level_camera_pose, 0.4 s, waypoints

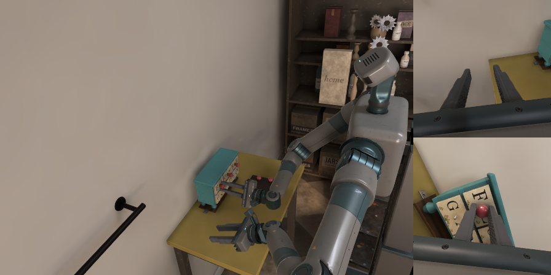R -33 1050 1186, -88 0 48, 22 -89 40, 25. L -68 969 823, -79 43 44, 49 0 87, 48. Base. Camera 1199, -6 53 84, 99 11 0
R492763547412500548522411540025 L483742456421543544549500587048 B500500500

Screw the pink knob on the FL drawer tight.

R492763547412501548548502588017
